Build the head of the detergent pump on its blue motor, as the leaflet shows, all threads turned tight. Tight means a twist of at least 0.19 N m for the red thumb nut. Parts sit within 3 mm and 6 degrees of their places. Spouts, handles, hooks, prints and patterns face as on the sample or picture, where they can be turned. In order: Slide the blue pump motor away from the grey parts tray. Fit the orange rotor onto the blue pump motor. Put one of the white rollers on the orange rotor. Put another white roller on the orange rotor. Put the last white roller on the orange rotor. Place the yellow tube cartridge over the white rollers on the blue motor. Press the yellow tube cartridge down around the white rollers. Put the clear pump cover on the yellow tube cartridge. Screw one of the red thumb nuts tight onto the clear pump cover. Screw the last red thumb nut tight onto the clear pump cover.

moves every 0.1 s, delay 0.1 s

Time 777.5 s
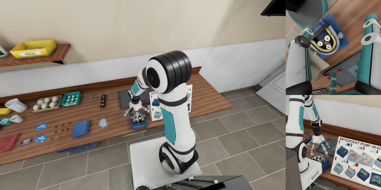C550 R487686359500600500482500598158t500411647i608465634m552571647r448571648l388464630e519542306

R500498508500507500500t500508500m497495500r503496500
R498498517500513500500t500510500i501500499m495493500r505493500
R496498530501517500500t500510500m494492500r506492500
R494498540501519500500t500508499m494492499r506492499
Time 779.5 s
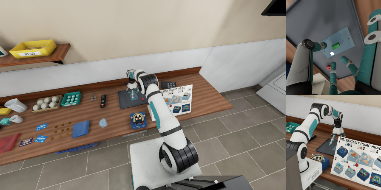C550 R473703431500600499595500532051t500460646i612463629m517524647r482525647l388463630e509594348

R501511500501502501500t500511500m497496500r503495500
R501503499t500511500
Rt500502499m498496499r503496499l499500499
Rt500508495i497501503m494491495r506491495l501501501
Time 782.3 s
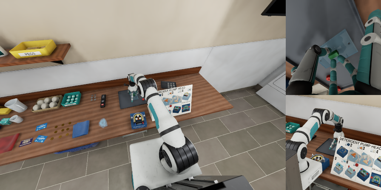C550 R473712433500600500597500526026t500479647i612463630m512517647r488517646l389464631e508602349

hold
R502497499
hold
hold
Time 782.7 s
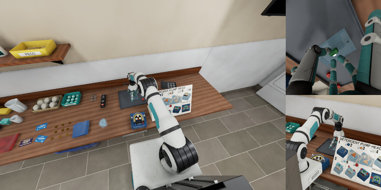C550 R474709433500600500597500526026t500479647i612463630m512517647r488517646l389464631e508599349

R502506500
R502512500t500502500m499499500r501499500l499499498
R502512499t500505500m497496500r503496500
R501507500t500505500
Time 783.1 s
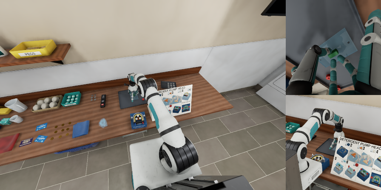C550 R474713433500600500597500526024t500480647i612463630m512516647r488516646l390464631e508602350

R501503499t500505500m497496500r503496500l497499497
Rt500505500m497496500r503496500
Rt500505500m497495500r503496500
R501499499t500503498m498497498r502497498
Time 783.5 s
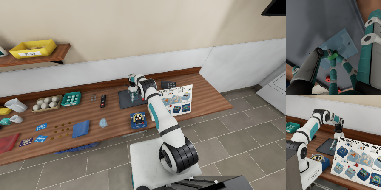C550 R474714434500600500597500526015t500485647i612463630m509513648r491513647l391464632e508603350

Rt500509494i498501502m495493494r505493494l499500499
Rt500515490i495502504m492489491r507489491l502501502
Rt500516490i493503506m492489492r507489492l505502504
Ri493502506r507489493l506502505
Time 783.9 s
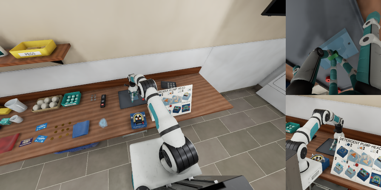C550 R474715433500600500597500526011t500486646i607465634m508511646r493511646l393465634e508603350

Ri496501503m493488492l505502504
Ri498501501l505502504
R501493499i498501501l503501502
R501483499i497501502
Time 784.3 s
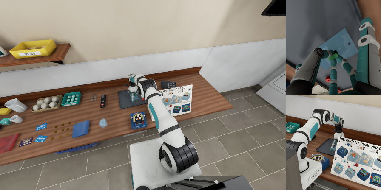C550 R474714433500600500597500526011t500487646i600468639m507511646r493511646l399467639e508603350

R502470497500496500500i495501503r506488493
R502457494500490500500
R504451486500483500500
R506451475500475500500i497501502m494488493
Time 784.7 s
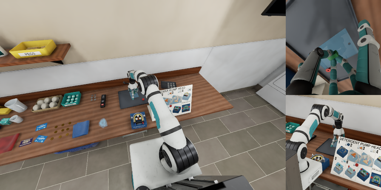C550 R474700432500600500594500535011t500487646i596469642m507511646r493511646l403468642e509594348

R508457464500470500500
R509466456499468499500
R510476450499468499500
R511484446499469500500
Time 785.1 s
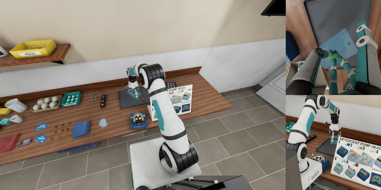C550 R477684416500600501569499572011t500487646i594469644m508511646r493511646l403468642e512571337

R512490445499472500500i501500499l497499498
R512494444499476500500
R511497444499479500500
R511499444499482500500i498501501r505488493
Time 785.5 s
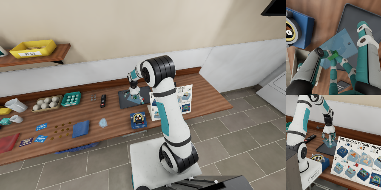C550 R482680392500600501535500594011t500487646i594469643m508511646r493511646l402468641e516554323

R512501444500483500500
R512502444500482500500
R512503446499481499500
R511505449499480499500i498500501
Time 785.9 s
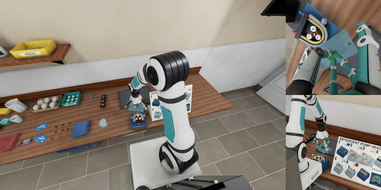C550 R487681369500600501509499600011t500486646i592470644m508511646r493511646l401468641e520544310

R509508459499482500500
R506510473499486500500
R504508486499491500500
hold
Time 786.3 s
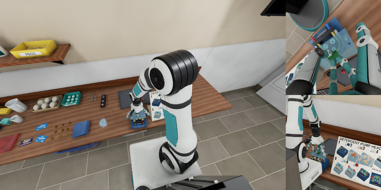C550 R490685354500600500484500599011t500486646i591470645m508511646r493511646l401468641e521540303

R501500499
Rm495487493
R501499499
R501500499
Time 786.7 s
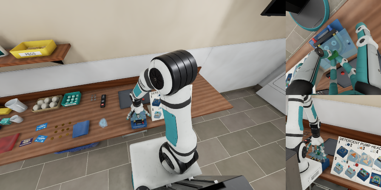C550 R490686353500600500483500599011t500486646i591470645m508511646r493511646l401468641e521540303

R501502500500499500500
R500504500
R500505500
R501504499
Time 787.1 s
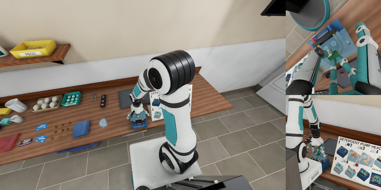C550 R490688353500600500482500598011t500486646i591470645m508511646r493511646l401468641e520541304

R501504499
R501504499
R501504499
R501504499
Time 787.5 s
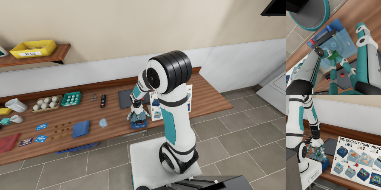C550 R490690353500600500482500598011t500486646i591470645m508511646r492511646l401468641e519542306

R501504499
R501503499
hold
R501500499
